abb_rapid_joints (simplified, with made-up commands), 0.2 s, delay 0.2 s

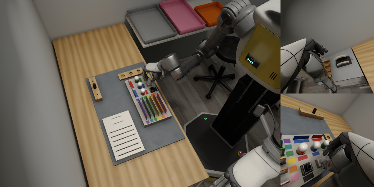R joints -16 19 -8 125 -20 -94 70, 378 -442 95, 1 -3 -100, 44 -90 3, 18, tips 16 32 134, 26 66 135, 7 68 135, -12 47 60. L joints 72 58 -36 117 66 -103 62, 648 224 557, 0 0 -100, -100 0 0, 104, tips 9 10 133, 25 -112 135, 7 -113 135, -11 -113 131. Torso joints 868. Base. Camera 920 198 1156, -34 -46 -82, -81 59 0
T_ROB_R: MoveAbsJ [-16.0,19.4,-7.8,124.7,-20.1,-94.0,70.4], v10, fine, tool0;
T_ROB_R: g_MoveTo 18.5;
T_ROB_R: Set_thumb [15.6,32.5,133.8];
T_ROB_R: Set_index [25.6,66.4,135.5];
T_ROB_R: Set_middle [6.6,67.9,135.1];
T_ROB_R: Set_ring [-11.6,47.0,60.2];
T_ROB_L: MoveAbsJ [71.8,58.5,-36.1,116.8,65.9,-102.5,62.2], v10, fine, tool0;
T_ROB_L: g_MoveTo 103.7;
T_ROB_L: Set_thumb [8.8,9.9,133.1];
T_ROB_L: Set_index [24.9,-112.5,134.8];
T_ROB_L: Set_middle [6.5,-112.5,135.3];
T_ROB_L: Set_ring [-11.3,-113.2,131.3];
Set_torso [867.9];
Set_base [0.0,0.0,0.0];

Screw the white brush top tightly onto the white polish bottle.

T_ROB_R: MoveAbsJ [-26.5,38.6,-8.3,129.3,2.8,-65.3,49.2], v400, fine, tool0;
T_ROB_R: g_MoveTo 27.0;
T_ROB_R: Set_thumb [15.4,29.3,133.9];
T_ROB_R: Set_index [25.2,73.2,135.5];
T_ROB_R: Set_middle [6.6,72.9,135.1];
T_ROB_R: Set_ring [-10.5,44.5,69.4];
T_ROB_L: MoveAbsJ [71.8,58.4,-36.1,116.8,65.9,-102.5,62.2], v20, fine, tool0;
